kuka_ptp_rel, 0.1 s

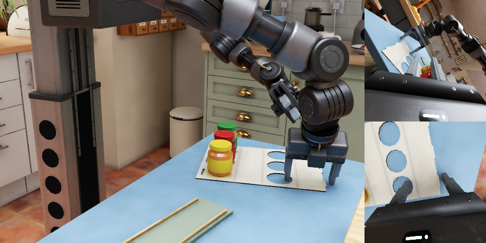R joints 76 14 -115 43 -48 32 30, 632 -171 15, -7 40 -91, 99 16 0, 81. L joints 35 25 -58 69 -23 39 80, 563 28 102, 23 -97 6, -65 -11 75, 30. Torso joints 804. Base. Camera 655 -999 396, -34 89 -31, 93 36 1

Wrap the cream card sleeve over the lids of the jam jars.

R: PTP_REL {A1 0.00, A2 0.05, A3 0.04, A4 0.08, A5 0.03, A6 -0.05, A7 0.00}
R: GRIP(69.4)
